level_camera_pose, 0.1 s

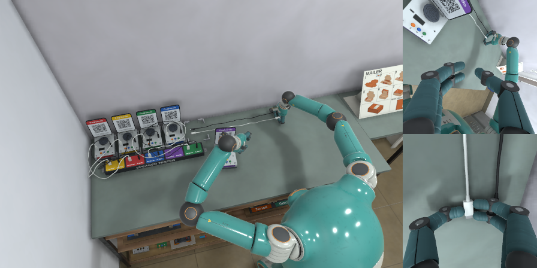R 468 1388 1148, -3 98 18, -22 -18 96, 12, tips 0 -17 128, 12 13 130, -12 12 130. L 196 1091 757, 44 72 53, 52 -69 51, 17, tips 0 18 145, 12 -17 146, -12 -17 146. Base. Camera 1388, -1 80 59, 100 1 0
R617847537497598518478482596012t500500500i500500500m500500500 L549773439544572553552431551017t500500500i500500500m500500500 B500500500

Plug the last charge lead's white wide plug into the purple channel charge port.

R617848537497598518478482596000t500503499i500496499m500497499 L549773439544572553552431551018
